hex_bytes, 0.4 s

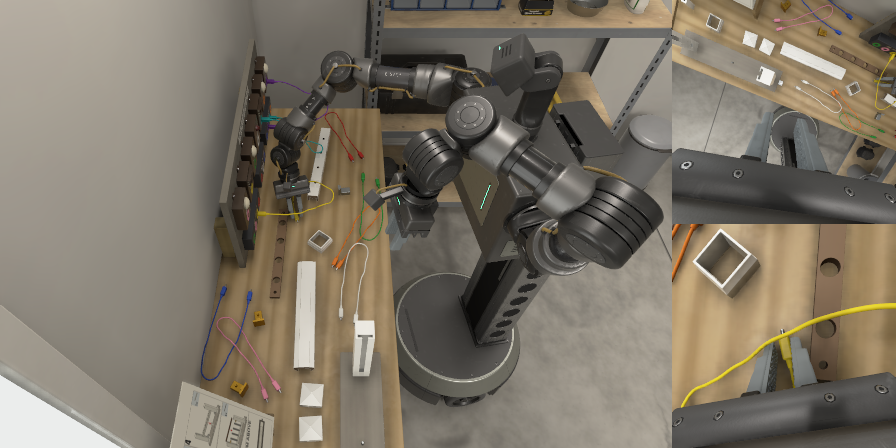R -136 1300 983, 12 88 -45, -96 0 -26, 18. L 108 767 525, -20 98 -4, -16 0 99, 26. Base. Camera 2101, 0 81 59, 100 0 0

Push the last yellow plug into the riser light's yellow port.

802800807800800800FFF800800800800800800C27800800800
